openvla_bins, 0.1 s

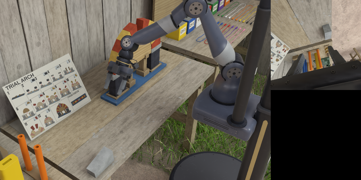R -104 -4 1550, -35 93 10, 81 36 -47, 69. Base. Camera 1197, 1 -81 -59

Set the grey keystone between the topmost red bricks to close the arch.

127 146 123 128 128 128 160 128 128 128
